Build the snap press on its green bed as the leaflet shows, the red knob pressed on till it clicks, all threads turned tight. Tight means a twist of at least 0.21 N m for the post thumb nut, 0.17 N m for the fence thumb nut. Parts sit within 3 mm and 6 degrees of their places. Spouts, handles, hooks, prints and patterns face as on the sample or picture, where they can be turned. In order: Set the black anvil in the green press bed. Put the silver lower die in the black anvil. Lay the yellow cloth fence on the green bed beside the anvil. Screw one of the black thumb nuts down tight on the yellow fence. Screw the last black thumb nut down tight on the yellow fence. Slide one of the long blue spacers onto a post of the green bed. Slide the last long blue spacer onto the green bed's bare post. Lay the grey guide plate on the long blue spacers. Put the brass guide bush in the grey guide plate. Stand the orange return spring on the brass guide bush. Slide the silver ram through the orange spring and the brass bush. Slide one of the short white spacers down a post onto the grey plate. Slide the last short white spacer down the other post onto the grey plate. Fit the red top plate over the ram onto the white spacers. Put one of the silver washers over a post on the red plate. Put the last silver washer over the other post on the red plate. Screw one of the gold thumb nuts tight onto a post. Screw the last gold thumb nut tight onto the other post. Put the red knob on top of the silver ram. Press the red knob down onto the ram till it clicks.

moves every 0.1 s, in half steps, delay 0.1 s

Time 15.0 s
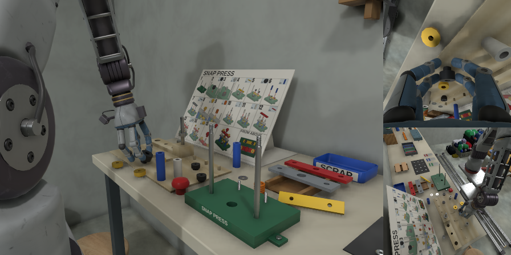C513 R461564438523597495522500598015t518484645i518514644m482522646r482478646e447433377

Ri500493497
Rt500501500i500499500m500479492r500521492
Rt500494503i500508504m500489497r500511497
Rt500488505i500516506m500499500r500501500
Rt500493503i500510504m500493498r500507498
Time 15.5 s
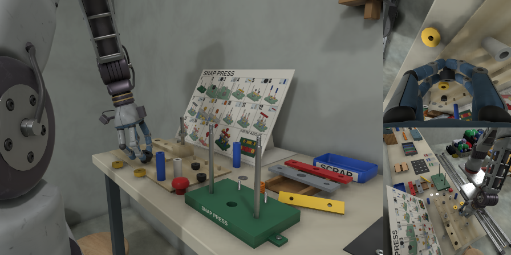C513 R461564438523597495522500598000t518490642i518506640m482522646r482478646e447433377

Rt500503498i500495498m500483494r500517494
Rt500511495i500485493m500477491r500523491
hold
Ri500493497
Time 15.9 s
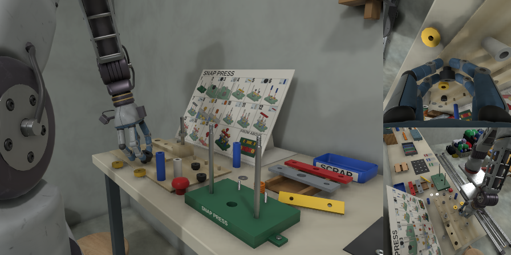C513 R461564438523597495522500598004t518488643i518508642m482522646r482478646e447433377

Rt500501499i500498499
Rt500496502i500506503m500486495r500514495
Rt500489504i500515506m500496499r500504499
Rt500489504i500515505m500497499r500502499
Rt500499500i500502500m500488496r500512496
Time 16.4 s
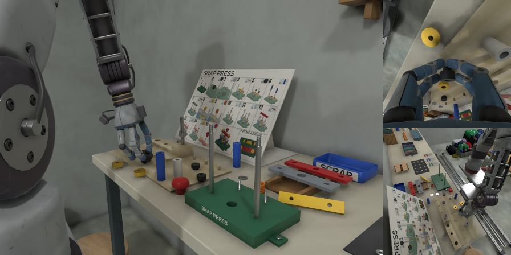C513 R461564438523597495522500598007t518487643i518509642m482522646r482478646e447433377

Rt500510496i500486494m500478492r500522492
Rt500512495i500484493m500477491r500523491
Rt500507497i500489496
R500500500500500498500i500497499
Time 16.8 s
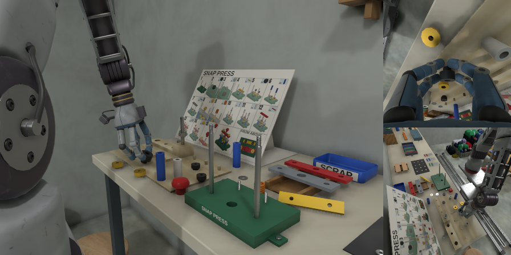C513 R461564438523597495522500598000t518490641i518505640m482522646r482478646e447433377

R496502501499500494500t500496502i500506503m500486495r500514495
R490504502498500490500t500489504i500515506m500497499r500504499
R486506503497502486500t500490504i500513505m500496499
R486506503497500484500t500501500i500500499m500486496r500514496
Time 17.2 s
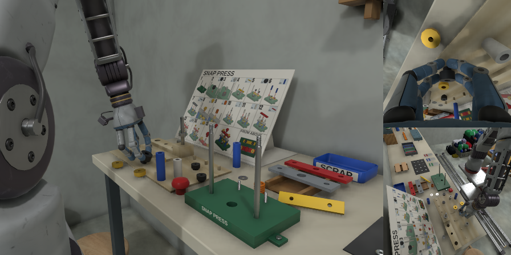C513 R460565438526596494522500598007t518487643i518509642m482522646r482478646e445433378

R486506503497500486500t500511495i500486493m500477491r500523491
R490506502498500490500t500511495
Rt500506498i500491497
Rt500501500i500498500
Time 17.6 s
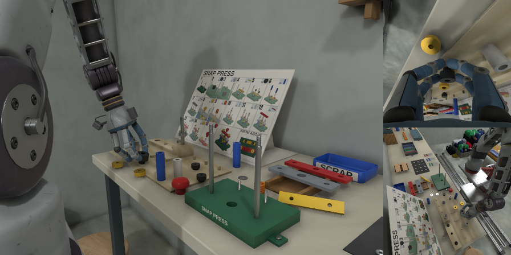C513 R458566438535594492522500597000t518491641i518505639m482522645r482478645e441436381

Rt500496502i500505503m500486496r500514496
Rt500489504i500515506m500496500r500503500
Rt500490503i500513505m500496499r500504499
Rt500501500i500500499m500486496r500514496
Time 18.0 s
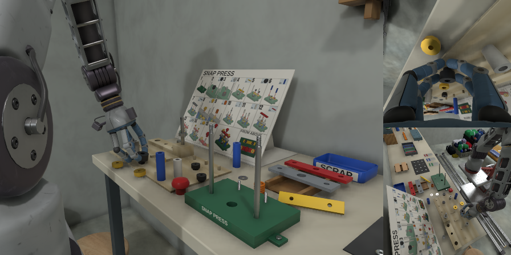C513 R458566438535593492522500597006t518487643i518509642m482522646r482478646e441436381

Rt500511496i500486493m500477491r500523491
hold
Ri500491496
Rt500501500i500498500
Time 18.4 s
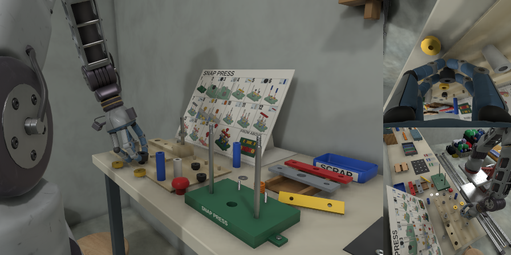C513 R458566438535593492522500597000t518491642i518505639m482522646r482478646e441436381

Rt500494502i500507504m500488496r500512496
Rt500491503i500511505m500493498r500507498
Rt500489503i500514505m500497499r500503499
Rt500487503i500517504m500503500r500497500
Rt500487502i500516503m500507501r500493501
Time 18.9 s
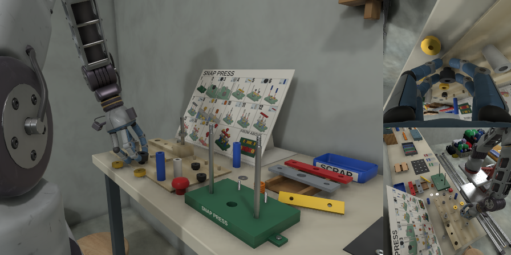C513 R458566438535593492522500597015t518483644i518514644m482523646r482478646e441436381

Rm500507501r500492501
Rr500494501
Ri500503500
Rr500499500
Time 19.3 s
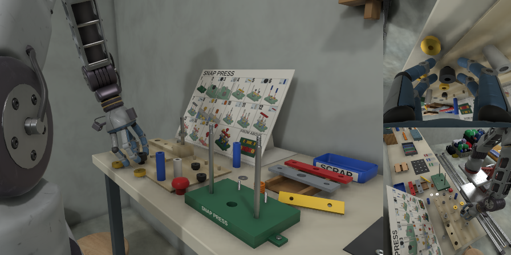C513 R458566438535593492522500597042t518470646i518529647m482529647r482470647e441436381

hold
hold
R506498499502500508500
R512496498503500518500
